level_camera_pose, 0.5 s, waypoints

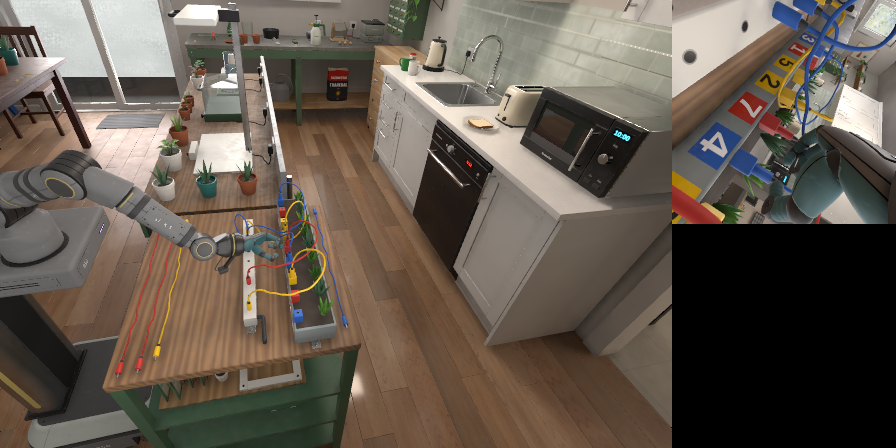R -119 677 696, 92 34 -21, 24 -5 97, 12, tips 14 22 91, 14 57 91, 5 36 62. Base. Camera 1595, 4 63 78, 100 -6 0
R470669424592534479524495597012t500500500i500500500m500500500 B500500500

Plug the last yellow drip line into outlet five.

R437667404560566454570486570012m500501499
